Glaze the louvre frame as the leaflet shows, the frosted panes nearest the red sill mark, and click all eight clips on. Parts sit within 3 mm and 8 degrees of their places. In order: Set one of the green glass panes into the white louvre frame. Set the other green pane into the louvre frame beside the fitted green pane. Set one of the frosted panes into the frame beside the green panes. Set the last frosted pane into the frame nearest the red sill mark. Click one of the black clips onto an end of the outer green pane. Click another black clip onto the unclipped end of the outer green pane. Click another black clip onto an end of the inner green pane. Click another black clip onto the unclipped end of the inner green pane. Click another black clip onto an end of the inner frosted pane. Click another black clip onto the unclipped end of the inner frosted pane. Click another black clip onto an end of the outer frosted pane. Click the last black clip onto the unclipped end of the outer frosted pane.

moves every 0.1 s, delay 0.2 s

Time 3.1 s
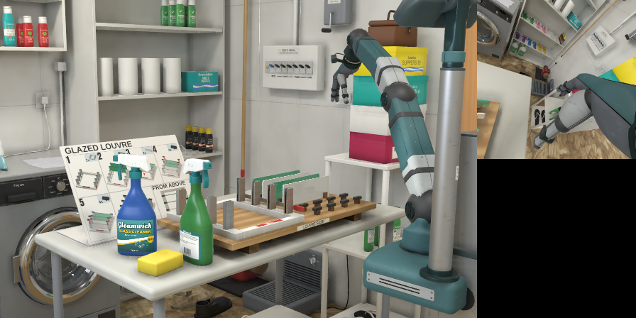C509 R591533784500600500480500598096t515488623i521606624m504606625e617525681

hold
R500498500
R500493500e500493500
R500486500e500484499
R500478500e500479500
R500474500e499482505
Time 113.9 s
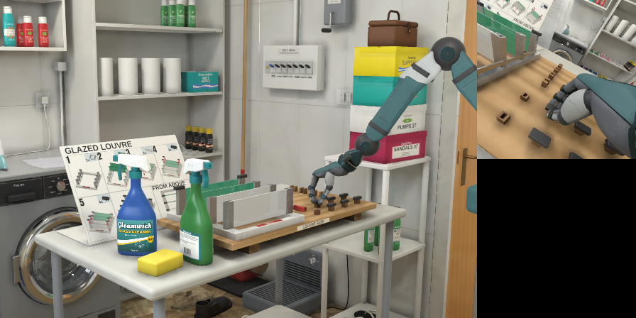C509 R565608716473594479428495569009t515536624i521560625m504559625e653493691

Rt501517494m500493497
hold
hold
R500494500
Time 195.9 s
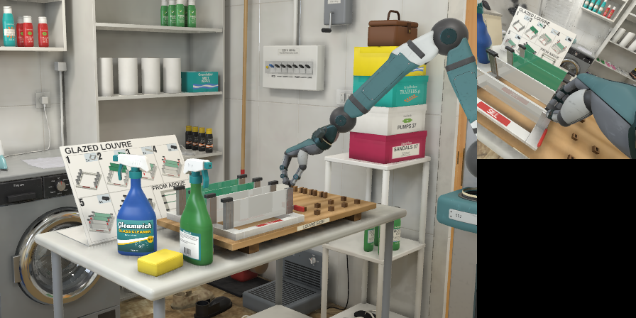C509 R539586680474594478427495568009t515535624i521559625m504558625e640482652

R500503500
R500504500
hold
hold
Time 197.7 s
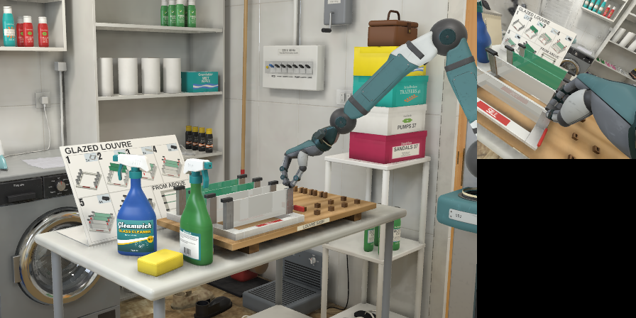C509 R539586680474594478427495568009t516535624i521559625m504558625e639482652

R500497500
hold
hold
hold
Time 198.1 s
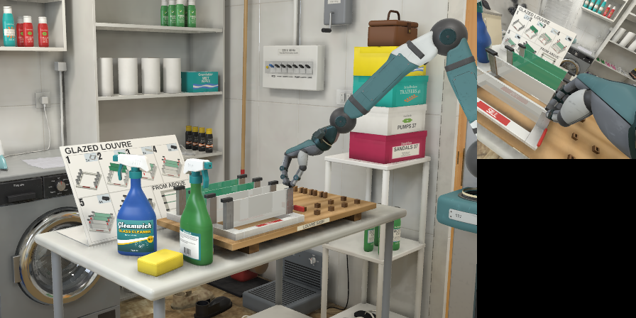C509 R539586681474594478427495568009t516535624i521559625m504558625e639482652

R500501499
R500502499
R500503500
R500503500
R500502500
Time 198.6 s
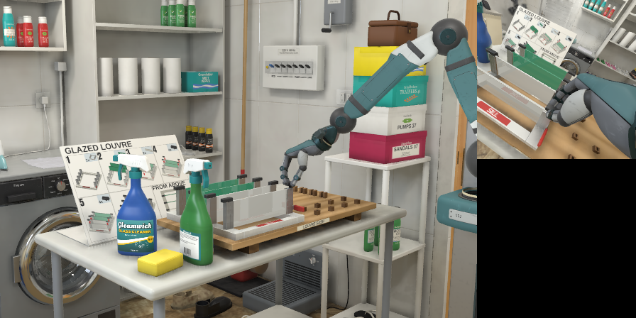C509 R539586680474594478427495568009t516535624i521559625m504558625e639482652

hold
hold
R500502500t500519493i499487495
R500504500t501522491i499485494m501491496
R500506500t501523491
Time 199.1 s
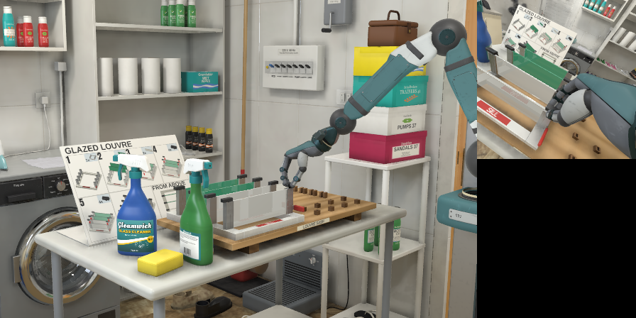C509 R539587680474594478427495568009t516535624i521559625m504558625e639482652

R500507500
R500508500
R500510500
R500511500
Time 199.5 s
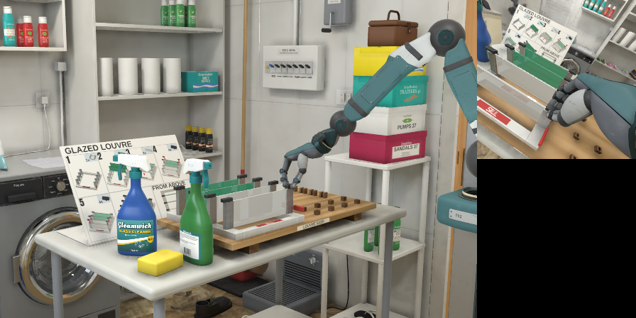C509 R539588680473594478427495568008t515535624i522558625m505558625e638483653

R500512500
Rt502524491m500492497
hold
R500507500
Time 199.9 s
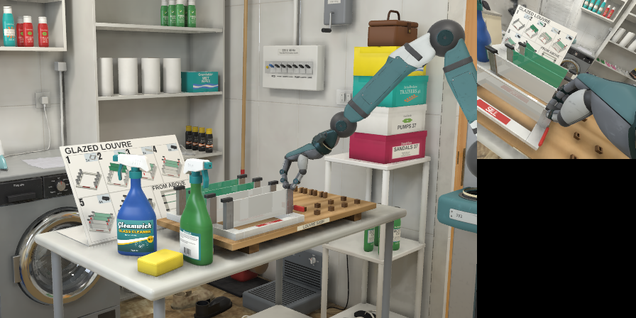C509 R539589680473594479427494568008t516535624i522558624m505557624e637483653

R500503499
R500501500
R500499500
R500499500
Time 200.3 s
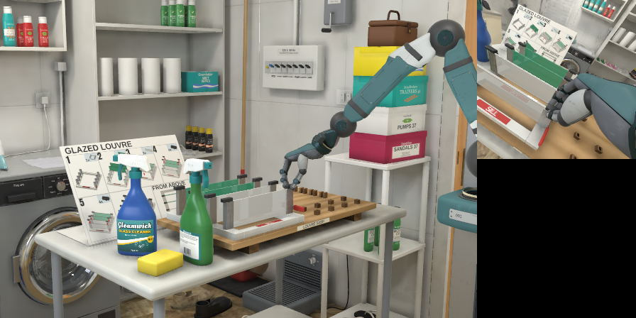C509 R539589680473594478427495568008t516535624i522558625m504558625e638483653

R500499500
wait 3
Rt502518493i499489496m500493497
Rt501506498i499496499m500498499
Rt500499500i500501500m500501500
Rt500497500i500503500m500503500
Rt500495500i501505500m500505500
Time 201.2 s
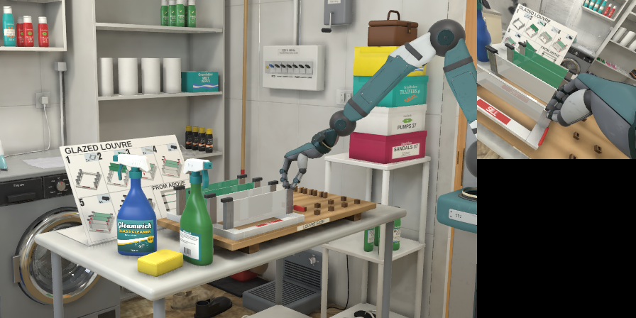C509 R539588680474594478427495568010t515534624i521559625m504558625e638483652

Rt500494500i500508500m500508500
Ri500505500m500506500
Rt500498500i499502500m500503500
R500499500
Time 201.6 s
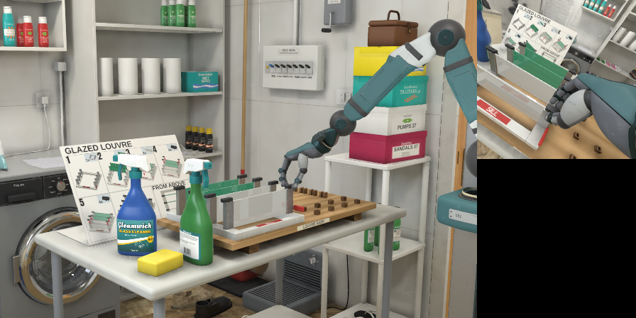C509 R539588680474594478427495568022t515528624i522565625m504565625e638483652

R500491500
R500481500t500494500i500506500m500506500
R501473499t500482500i500518500m500517500
R504469499m500517500
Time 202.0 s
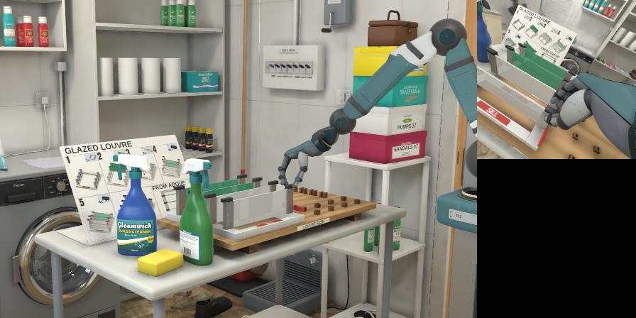C509 R539586680474594478427495568024t515527624i521566625m504567625e639482652

R514468495i500512500
R527470490
R535476487
R536482486
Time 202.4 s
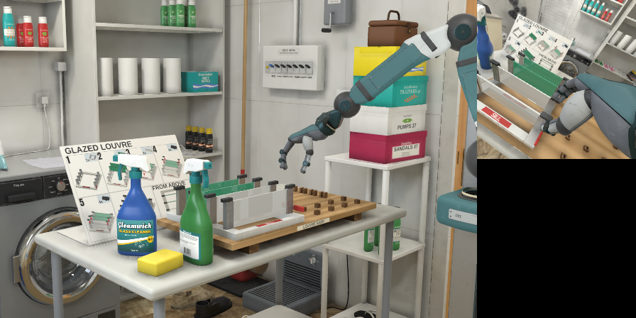C509 R543573679474594478427495568059t515510624i521584625m504584625e648479649

R529489489
R520493492
R510497496
hold
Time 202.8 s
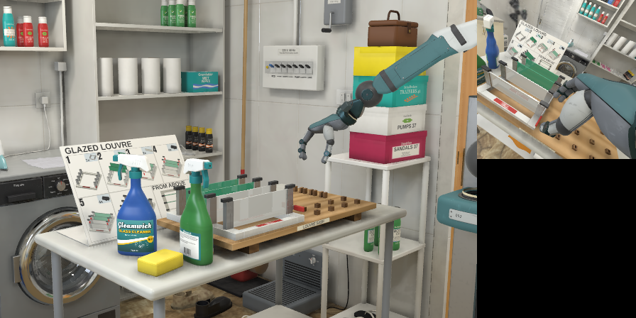C509 R556566674473594479427495568060t515509624i521584625m504584625e665477643

hold
hold
hold
hold
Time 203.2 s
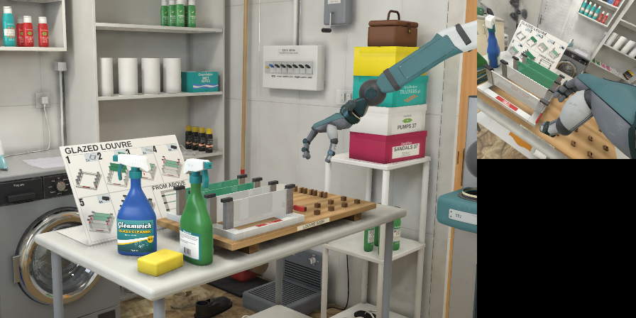C509 R558566674474594478427495568060t515509624i521584625m504584625e668477642

hold
hold
hold
hold
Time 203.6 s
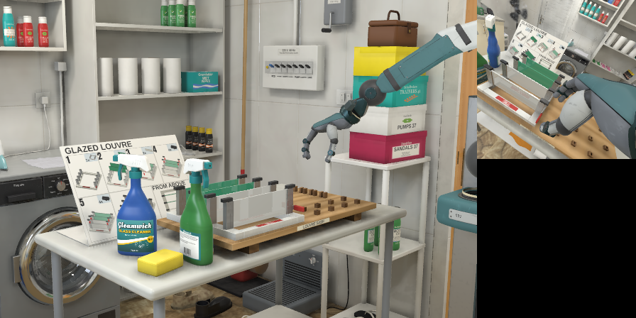C509 R558566673474594478427495568060t515509624i521584625m504584625e668477642

hold
hold
